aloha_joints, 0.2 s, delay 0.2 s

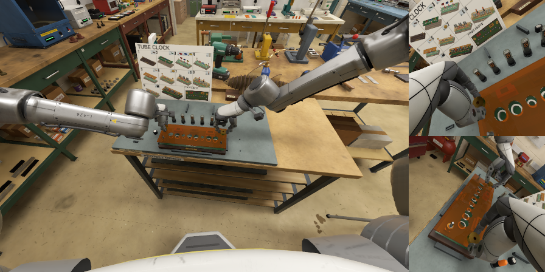R joints 106 59 -135 111 -6 12 92, 553 -120 84, -1 0 -100, 24 97 0, 8, tips 16 33 134, 17 68 134, 7 47 77, -11 43 69. L joints 81 59 -97 128 38 -69 99, 601 138 84, -1 2 -100, -100 6 1, 8, tips 16 -34 133, 17 -68 134, 7 -47 77, -11 -44 69. Torso joints 724. Base. Head -4 50. Camera 133 -7 558, 64 -5 -77, -7 -100 0
[1.410, 1.031, -1.686, 2.234, 0.662, -1.200, 1.723, 0.07, 0.016, -0.034, 0.133, 0.017, -0.068, 0.134, 0.007, -0.047, 0.077, -0.011, -0.044, 0.069, 1.843, 1.022, -2.354, 1.936, -0.106, 0.210, 1.602, 0.07, 0.016, 0.033, 0.134, 0.017, 0.068, 0.134, 0.007, 0.047, 0.077, -0.011, 0.043, 0.069, 0.724, 0.000, 0.000, 0.000, -0.071, 0.868]

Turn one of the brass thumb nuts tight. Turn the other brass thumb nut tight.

[1.580, 1.142, -1.895, 2.123, 0.981, -0.455, 0.778, 0.00, 0.019, -0.063, 0.121, 0.022, -0.039, 0.122, 0.007, -0.047, 0.073, -0.011, -0.044, 0.064, 1.896, 1.003, -2.370, 2.270, 0.264, -0.604, 1.955, 0.00, 0.020, 0.066, 0.120, 0.022, 0.040, 0.122, 0.007, 0.047, 0.072, -0.011, 0.044, 0.064, 0.720, 0.000, 0.000, -0.001, -0.070, 0.868]
